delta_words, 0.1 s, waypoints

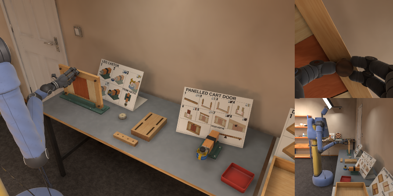R -524 839 1622, 55 0 84, 44 -86 -28, 23, tips 0 -25 158, 15 21 160, -15 20 159. Base. Camera 1101, -1 54 84, 100 2 0

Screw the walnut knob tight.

R left 1 tipaway 10 tipleft 16 close 14t500506498i500495498m500495498 B500501499
